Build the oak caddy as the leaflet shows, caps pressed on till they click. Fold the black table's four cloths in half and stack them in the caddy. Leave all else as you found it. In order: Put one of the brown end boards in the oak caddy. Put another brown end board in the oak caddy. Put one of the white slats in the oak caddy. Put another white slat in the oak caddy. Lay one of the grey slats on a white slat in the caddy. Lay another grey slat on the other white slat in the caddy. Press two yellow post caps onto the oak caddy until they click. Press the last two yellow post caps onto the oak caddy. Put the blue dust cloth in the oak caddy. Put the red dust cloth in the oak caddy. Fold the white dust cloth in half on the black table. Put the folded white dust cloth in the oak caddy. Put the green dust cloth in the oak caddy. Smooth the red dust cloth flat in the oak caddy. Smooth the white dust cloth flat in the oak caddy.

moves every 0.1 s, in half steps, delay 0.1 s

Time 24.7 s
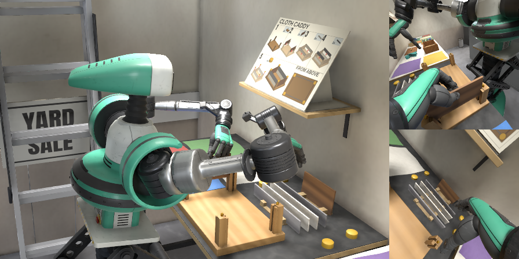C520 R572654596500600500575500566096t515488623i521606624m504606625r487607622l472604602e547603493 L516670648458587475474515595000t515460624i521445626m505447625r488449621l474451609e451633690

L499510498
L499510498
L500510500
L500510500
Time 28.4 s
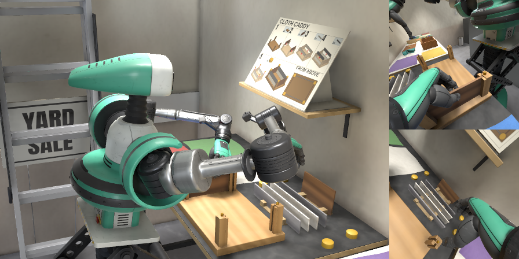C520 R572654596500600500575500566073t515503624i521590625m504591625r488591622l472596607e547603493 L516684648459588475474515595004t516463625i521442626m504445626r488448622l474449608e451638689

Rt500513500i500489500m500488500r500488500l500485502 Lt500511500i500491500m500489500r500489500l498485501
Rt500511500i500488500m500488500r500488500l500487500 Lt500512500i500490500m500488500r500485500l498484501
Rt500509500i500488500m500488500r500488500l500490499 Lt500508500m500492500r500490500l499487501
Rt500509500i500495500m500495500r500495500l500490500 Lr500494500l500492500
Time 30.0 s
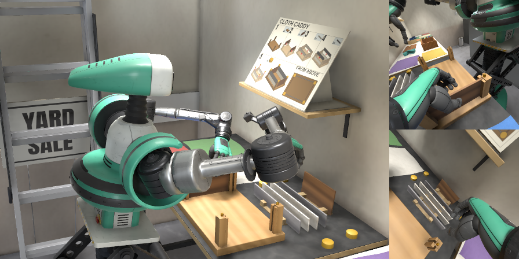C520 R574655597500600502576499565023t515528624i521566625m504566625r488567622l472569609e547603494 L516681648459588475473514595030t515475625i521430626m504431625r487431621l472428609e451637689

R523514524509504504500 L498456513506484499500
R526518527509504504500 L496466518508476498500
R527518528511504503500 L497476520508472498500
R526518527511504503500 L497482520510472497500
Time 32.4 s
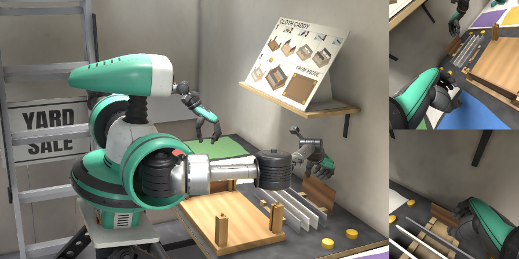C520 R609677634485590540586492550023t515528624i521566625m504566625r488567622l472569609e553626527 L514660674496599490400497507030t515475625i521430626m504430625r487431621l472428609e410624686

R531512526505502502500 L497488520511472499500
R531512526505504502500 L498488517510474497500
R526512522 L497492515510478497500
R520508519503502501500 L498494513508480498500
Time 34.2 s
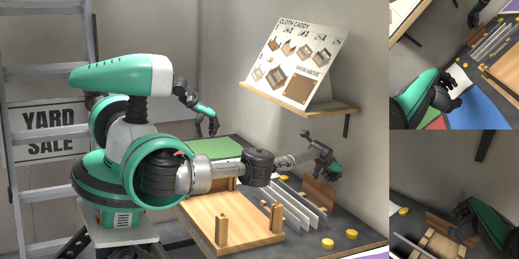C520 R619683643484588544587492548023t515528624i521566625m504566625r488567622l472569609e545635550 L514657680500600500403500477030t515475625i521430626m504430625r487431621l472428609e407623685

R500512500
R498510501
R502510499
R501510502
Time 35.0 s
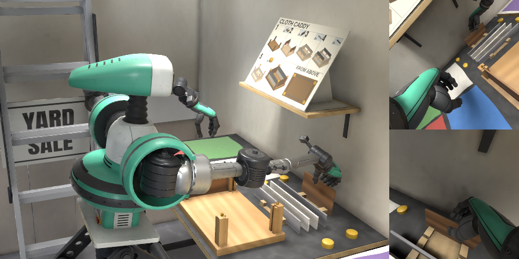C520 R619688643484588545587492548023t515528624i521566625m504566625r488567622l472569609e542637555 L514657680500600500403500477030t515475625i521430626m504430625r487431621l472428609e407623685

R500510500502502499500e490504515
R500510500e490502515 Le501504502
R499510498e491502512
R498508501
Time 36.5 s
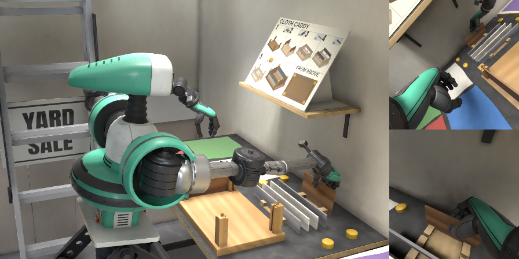C520 R619692644485588546588491547013t515534624i521562625m504562625r488561622l472564609e540639558 L514657680500600500403500477030t515475625i521430626m504430625r487431621l472428609e407623685

Rt500505500i500495500m500496500r500494500l500495500
Rt500505500i500495500m500496500r500494500l500495500
Rt500505500i500495500m500496500r500494500l500495500
Rt500500499i500500499m500495500l500495500
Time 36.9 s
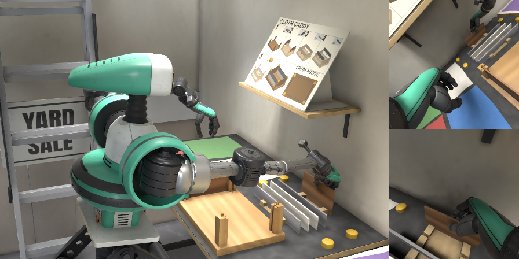C520 R619692644485588546588491547004t515538625i521558626m504557625r488555622l472558609e540639558 L514657680500600500403500477030t515475625i521430626m504430625r487431621l472428609e407623685

R500500500i500501499m500495500r500499499
Rt500502499i500499499m499500500r500498499
Rt502519494i499491497m500498498r500498499l501499500
Rt504533486i499483494m501495496r501497499
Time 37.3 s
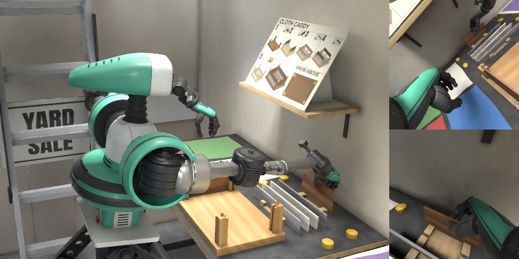C520 R619692644485588546588491547004t515536625i521558625m504554626r487552622l472553609e540639558 L514657680500600500403500477030t515475625i521430626m504430625r487431621l472428609e407623685

Rt506542477i498478490m501490494r501494498l500499500
Rt505539478i498477490r501493497
Rm501489494
Ri496477489
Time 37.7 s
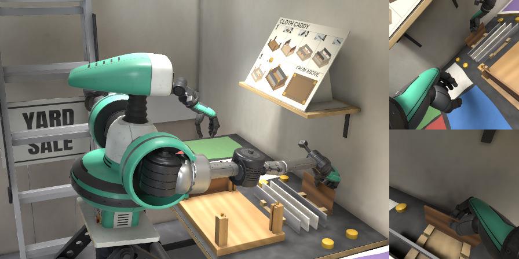C520 R619692643485588546588491547000t516541624i523556626m504554625r487552622l472552609e540639558 L514657680500600500403500477030t515475625i521430626m504430625r487431621l472428609e407623685

Rm501490495
hold
hold
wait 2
R503490501e506498494
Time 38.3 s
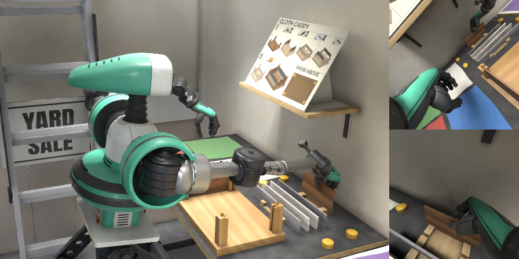C520 R619692644485588546588491547000t516541624i521556626m505554625r487552622l472552609e540639558 L514657680500600500403500477030t515475625i521430626m504430625r487431621l472428609e407623685

R503478501e512494484
R503466501e522488469
R499454498t503538479i498476489r502493497e528482457
R489456492501500497500
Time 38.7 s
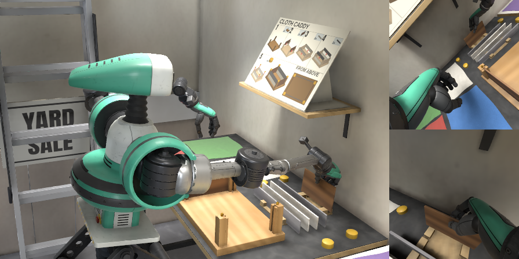C520 R619688644485588546588491547000t516541624i521556626m505554625r487551622l472552609e542637555 L514657680501600500403500477030t515475625i521430626m504430625r487431621l472428609e407623685

R482456487503500496500
R473464481503500496500i499474487r501496498
R464464477503502496500
R459466472503502496500
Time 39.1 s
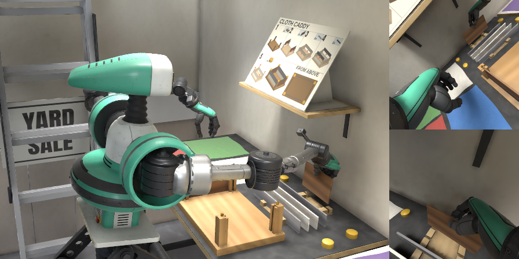C520 R616679641487588547587488547000t517541624i520557626m505554625r488550621l472552609e550632539 L514657680500600500403500477030t515475625i521430626m504430625r487431621l472428609e407623685

R455470468502504499500
R454474466500506500500t501537479r500498499
R455476465501506502500
R458474466501508502500
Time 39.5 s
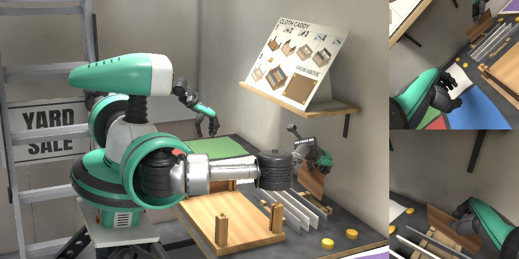C520 R607672634491587548589485543000t517541624i520557626m505554625r488549621l472552609e554624523 L514657680500600500403500477030t515475625i521430626m504430625r487431621l472428609e407623685

R460472465499510503500
R462470464499512503500
R463468466499514503500
R464466465497516504500
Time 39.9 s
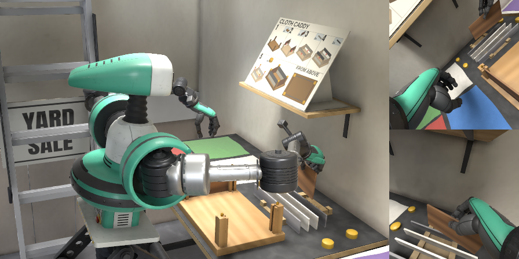C520 R598667626494587549592486536000t516541624i520557626m505554625r488550621l472552609e554620512 L514657680500600500403500477030t515475625i521430626m504430625r487431621l472428609e407623685

R466464464498516505500
R468464463500518504500
R468464463499520503500
R466468464497522504500t500537479i499473486
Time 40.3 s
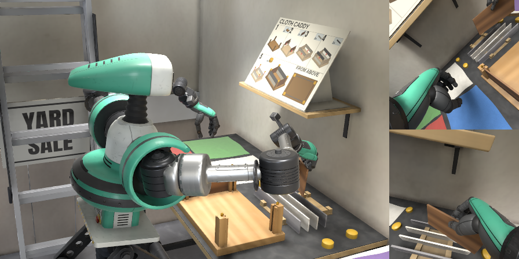C520 R591659618498587549596488524000t516541624i520557626m505554625r488550621l472552609e552616504 L514657680500600500403500477030t515475625i521430626m504430625r487431621l472428609e407623685

R464472465497524504500
R464478465499526503500e493480483
R463484466499528503500i498475487e494480490
R465490469499528503500
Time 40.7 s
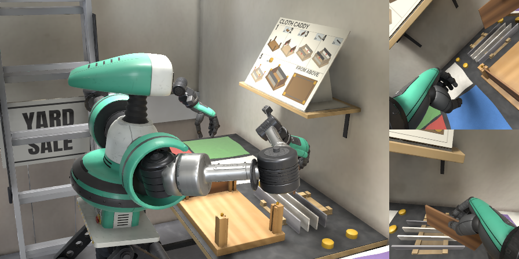C520 R584654610506587549599490506000t516541624i522556626m505554625r488551622l472552609e551613499 L514657680500600500403500477030t515475625i521430626m504430625r487431621l472428609e407623685

R466494471499528503500
R467498473498528501500
R467500473498528501500i499474486
R467500473498528501500
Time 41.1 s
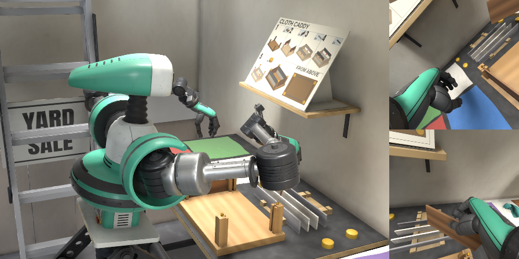C520 R577652602515587546598491485000t516541624i520557626m505554625r488551622l472552609e550610498 L514657680500600500403500477030t515475625i521430626m504430625r487431621l472428609e407624685

R467498473498528501500e498480517
R467498475498526501500e498476517
R467500475498526501500
R467502473498528501500
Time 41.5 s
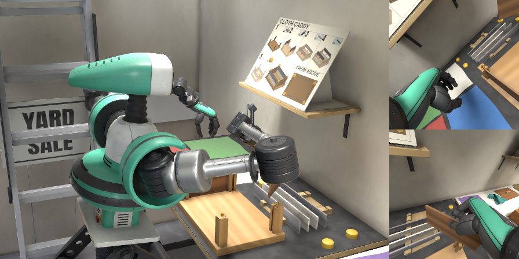C520 R571652596524587542593491465000t516541624i521556626m505554625r488551622l472552609e550607501 L514657680500600500403500477030t515475625i521430626m504430625r487431621l472428609e407623685

R467498475498528501500e499484528 L500498500
R467498475498528501500e495470528
R465500474498528501500e494468526
R465500474498528501500e491464525
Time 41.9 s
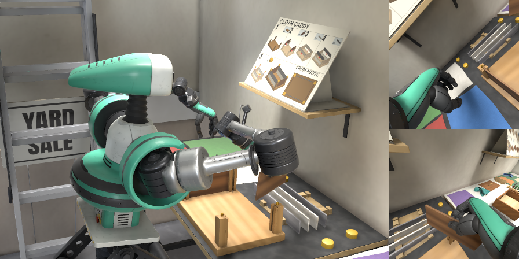C520 R564652590533587536584491447000t516541624i521556626m505554625r488551622l472552609e550603506 L514657680500600500403500477030t515475625i521430626m504430625r487431621l472428609e407623685

R467500475498528501500e490462526
R467502475498528501500t500537480e489466529
R466502476499528503500e488468527
R466504476501528502500e486470528
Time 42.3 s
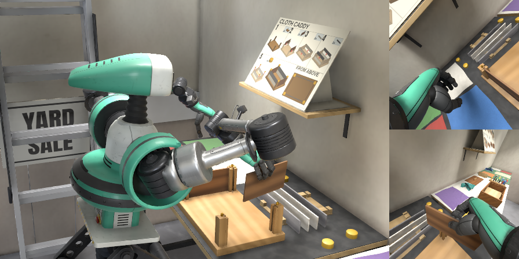C520 R558653584539587529573491432000t516541624i521556626m505554625r488551622l472552609e548596511 L514657680500600500403500477030t515475625i521430626m504430625r487431621l472428609e407623685

R467506477500528500500e484468529
R469508481498524501500e484470529
R472506483498520501500e482470526
R479504487500516500500e483472519
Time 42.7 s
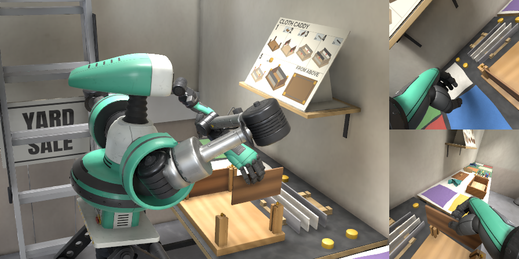C520 R550655578544588520555491417000t516540625i521556625m505554625r488551622l472552609e544589517 L514657680500600500403500477030t515475625i521430626m504430625r487431621l472428609e407623685

R486502492500512500500e486478512
R493502495499508503500e491488508
hold
hold
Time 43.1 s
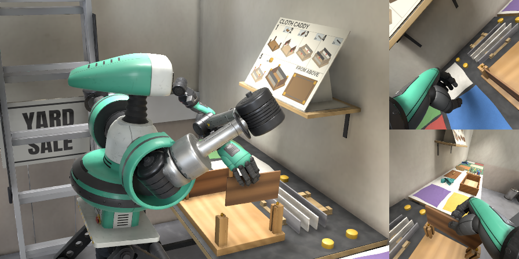C520 R547655576545588515547491412000t516540625i521556625m505554625r488551622l472552609e541584520 L514657680500600500403500477030t515475625i521430626m504430625r487431621l472428609e407623685

hold
Rt499537479m500491496
R499500498500498500500
R499502498499498498500e493490504
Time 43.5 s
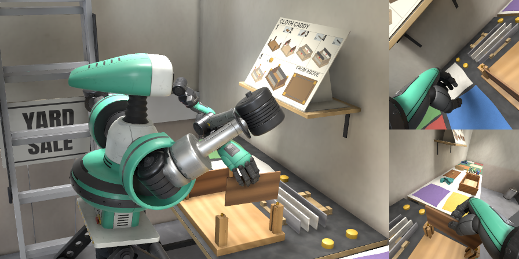C520 R547655576545588515547491412000t515540625i521556625m505554625r488551622l472552609e541584520 L514657680500600500403500477030t515475625i521430626m504430625r487431621l472428609e407624685

R497504499499498498500e488482507
R495504498499496498500e487482505
R495506496498494497500e489486504
R495508496498494497500e490486506
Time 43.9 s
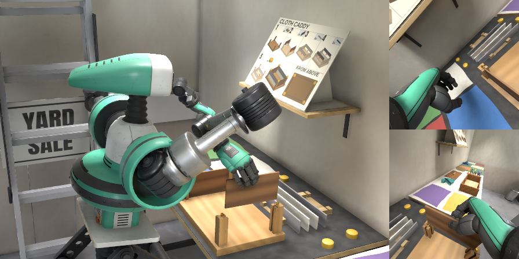C520 R546656575546587516549490414000t515540625i521556625m505554625r488551622l472552609e539581521 L514657680500600500403500477030t515475625i521430626m504430625r487431621l472428609e407623685

R495510496499496498500e489488509
R498510497499498498500e491488508
R499510498499498498500e491490509
R498508501e491490509
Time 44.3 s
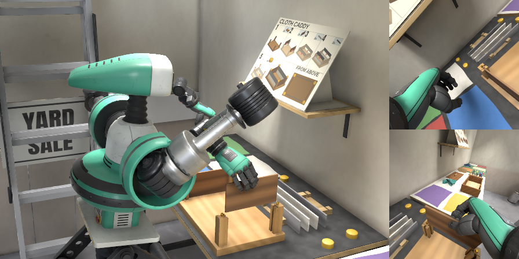C520 R546659574547587516551488415000t515540625i521556625m505554625r488551622l472552609e537579523 L514657680500600500403500477030t515475625i521430626m504430625r487431621l472428609e407623685

R499508498e489490509
R499506498e488488507
R500504500e488488507
Re491490505
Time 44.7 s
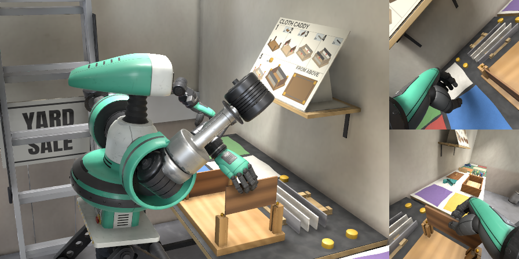C520 R546661574547587516552487415000t515540625i521556625m505554625r488551622l472552609e535577525 L514657680500600500403500477030t515475625i521430626m504430625r487431621l472428609e407623685

hold
hold
hold
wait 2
R499500498
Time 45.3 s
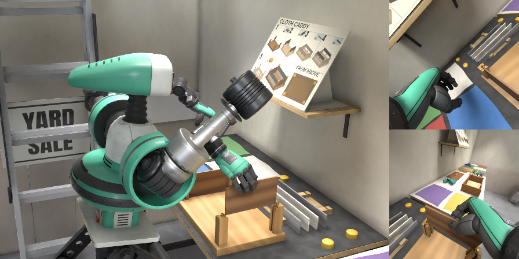C520 R546661574547587516552488415000t515540625i521556625m505554625r488551622l472552609e533575526 L514657680500600500403500477030t515475625i521430626m504430625r487431621l472428609e407623685

R499502498499502503500
hold
R500502500
R500502500500502500500
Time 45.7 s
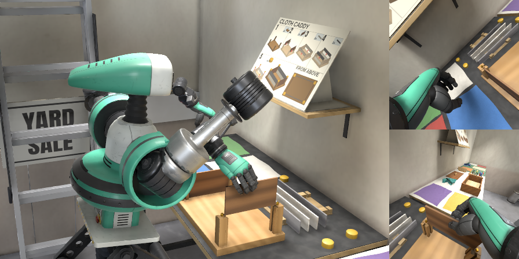C520 R545661574546587515551488415000t515540625i521556625m505554625r488551622l472552609e534576526 L514657680500600500403500477030t515475625i521430626m504430625r487431621l472428609e407623685

hold
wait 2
R500500500
R500502500
hold
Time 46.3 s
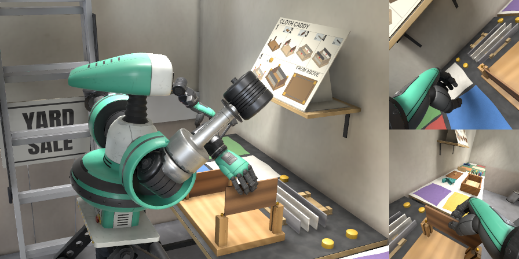C520 R546662574546587515550488414000t515540625i521556625m505554625r488551622l472552609e534576526 L514657680500600500403500477030t515475625i521430626m504430625r487431621l472428609e407623685

R500502500
R500502500t500537480i498474486m500491495r500497499
R500504500
R500504500
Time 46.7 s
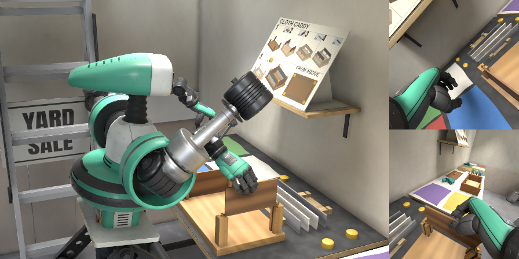C520 R546662574546587515550488414000t515540625i521556625m505554625r487552622l472552609e534576526 L514657680500600500403500477030t515475625i521430626m504430625r487431621l472428609e407623685

R500506500
R499506498
R497508499
R498510501
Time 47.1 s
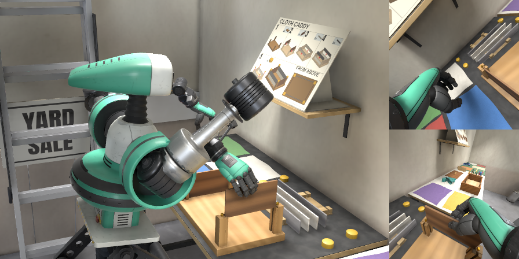C520 R546664574546587515550488414000t515540625i521556625m504554625r487552622l472552609e534577527 L514657680500600500403500477030t515475625i521430626m504430625r487431621l472428609e407623685

R500510500
R500510500
R500510500r501495498
R500510500
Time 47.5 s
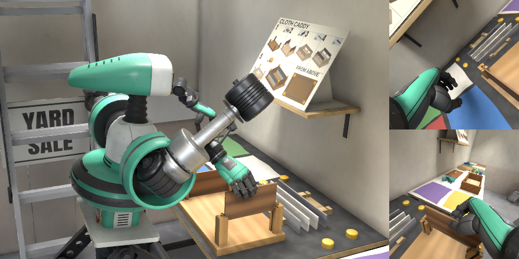C520 R545666575546587515550488414000t515540625i521556625m504554625r487552622l472552609e535578529 L514657680500600500403500477030t515475625i521430626m504430625r487431621l472428609e407623685

R499510498
R499510498
R500510500
R500510500
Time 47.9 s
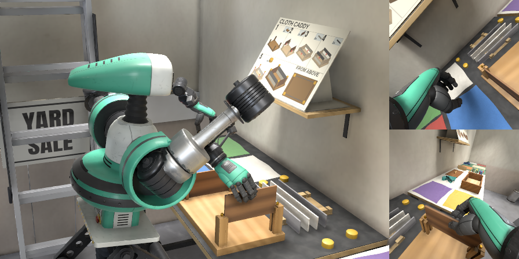C520 R545669574546587515550488414000t515540625i521556625m504554625r487551622l472552609e536579530 L514657680500600500403500477030t515475625i521430626m504430625r487431621l472428609e407623685

R500510500
R500512500
R500512500
R499510498
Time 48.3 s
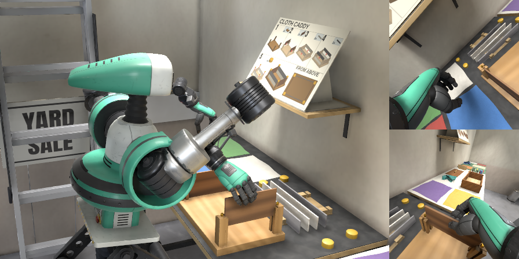C520 R545671574546587515550488414000t515540625i521556625m504554625r487551622l472552609e536580532 L514657680500600500403500477030t515475625i521430626m504430625r487431621l472428609e407623685

R499510498
R500510500
R500510500
R500510500
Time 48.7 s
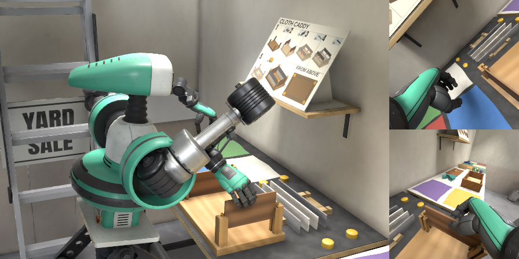C520 R545674574546587515550488414000t515540625i521556625m504554625r487551622l472552609e537581533 L514657680500600500403500477030t515475625i521430626m504430625r487431621l472428609e407623685

R500510500
R499510498
R499510498
R500512500
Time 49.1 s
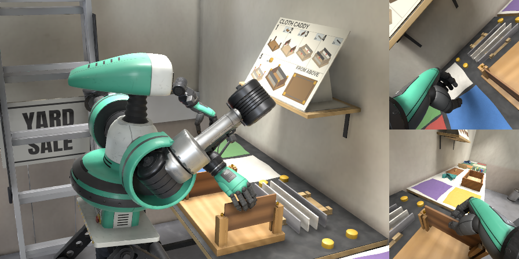C520 R545676574546587515550488414000t515540625i521556625m504554625r487551622l472552609e538583535 L514657680500600500403500477030t515475625i521430626m504430625r487431621l472428609e407623685

R500512500e513518499
R500510500e518522495
R499510498e514518497
R500510500
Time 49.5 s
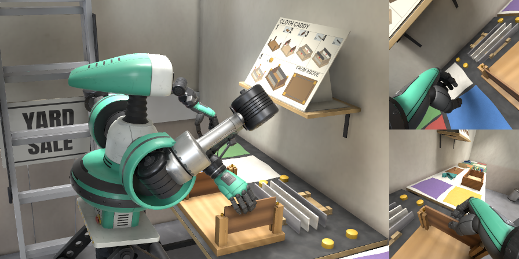C520 R545679574546587515550488414000t515540625i521556625m504554625r487551622l472552609e540586535 L514657680500600500403500477030t515475625i521430626m504430625r487431621l472428609e407623685

R500510500
R499510498
R499512498t499536480m500492496
R500512500
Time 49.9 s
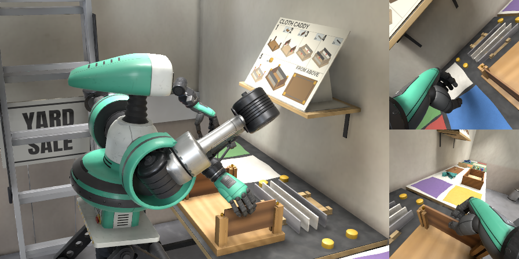C520 R545681574546587515550488414000t515540625i521556625m504554625r487551622l472552609e541588536 L514657680500600500403500477030t515475625i521430626m504430625r487431621l472428609e407623685

R500510500
R500510500
R500510500
R500510500
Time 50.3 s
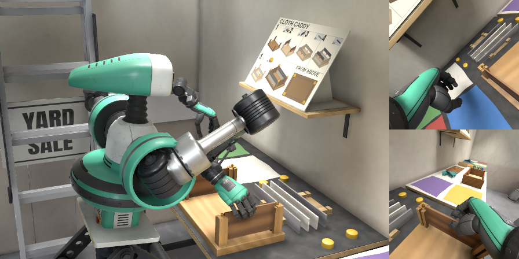C520 R545684574546587515550488414000t515540625i521556625m504554625r487551622l472552609e541590537 L514657680500600500403500477030t515475625i521430626m504430625r487431621l472428609e407623685

R499510498
R499510498
R500510500
R500510500e509516500
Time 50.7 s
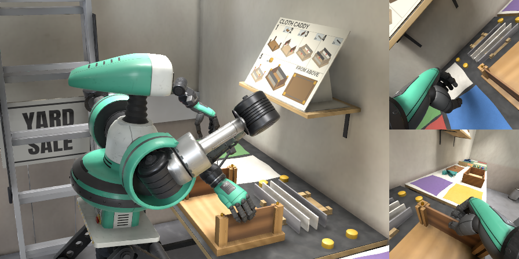C520 R545686574546587515550488414000t515540625i521556625m504554625r487551622l472552609e542591539 L514657680500600500403500477030t515475625i521430626m504430625r487431621l472428609e407623685

R500510500e511520499
R500498500e497496502
Re490486506
R502500499
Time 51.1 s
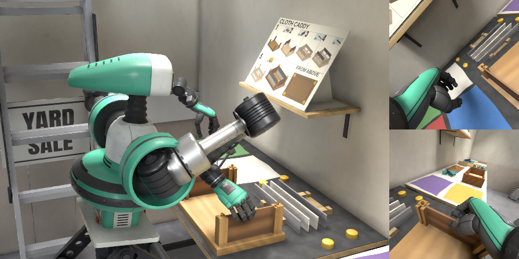C520 R545686574546587515550488414000t515540625i522556625m504554625r487551622l472552609e542593539 L514657680500600500403500477030t515475625i521430626m504430625r487431621l472428609e407623685

hold
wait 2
Rt499519492i499486494m500496498r501498499
Rt500499500i500499500m500499500r500499500
Ri500501500m500501500r500501500l500501500
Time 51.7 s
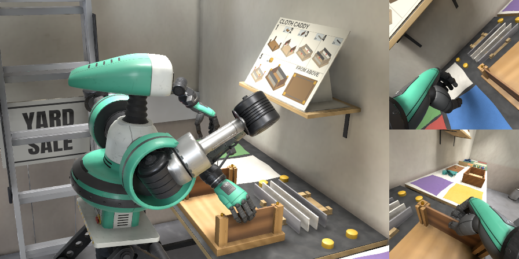C520 R545686574546587515550488414000t515540625i522556625m504554625r487551622l472552609e542592539 L514657680500600500403500477030t515475625i521430626m504430625r487431621l472428609e407623685

Rt500499500i499502500m500502500r500502500l500502500
R500500500t499499500i500502500m500503500r500503500l500503500
Ri500503500m500503500r500503500l500504500
Rt499492499i500507500m500506500r500508499l500509500
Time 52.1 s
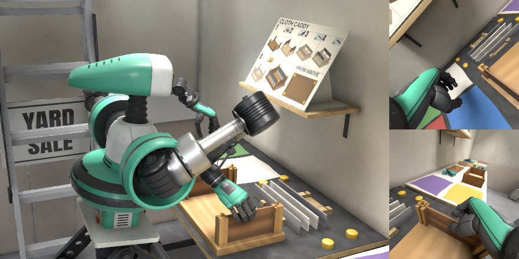C520 R545686574546587515550488414005t515537625i521558626m504556625r487553622l472554609e542592539 L514657680500600500403500477030t515475625i521430626m504430625r487431621l472428609e407623685

Rt500494499i500506500r500508499
Rt500496499i500502500l500507500
Ri500498500
hold
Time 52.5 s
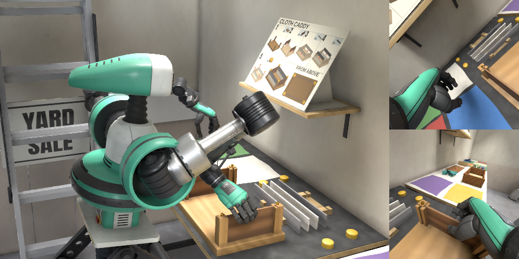C520 R545686574546587515550488414016t515531624i522564626m503561625r487562621l472562609e542592539 L514657680500600500403500477030t515475625i521430626m504430625r487431621l472428609e407623685

hold
R500494500
R500482500
R500466500
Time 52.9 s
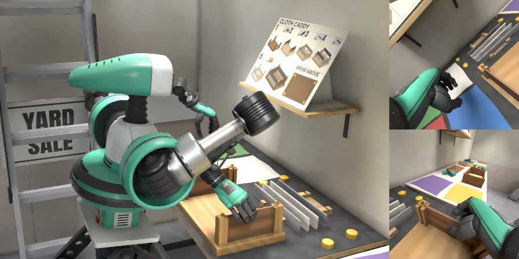C520 R545686574546587515550488414015t515531624i522562626m503562625r487562621l472564609e542591539 L514657680500600500403500477030t515475625i521430626m504430625r487431621l472428609e407623685

R504452503499498503500
R510450510497490504500
R521458521494480506500
R526470527493474508500
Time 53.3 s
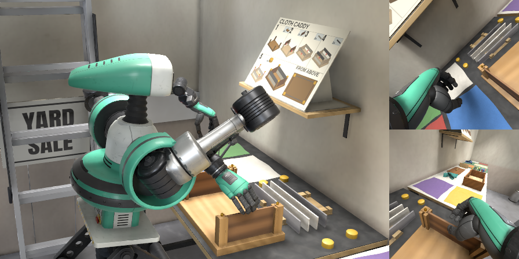C520 R546677575544588516553488416015t515531624i522562626m503562625r487562621l472564609e540586533 L514657680500600500403500477030t515475625i521430626m504430625r487431621l472428609e407623685

R530480529493472508500
R530488529495472507500
R530490529495472507500
R530492529493472508500
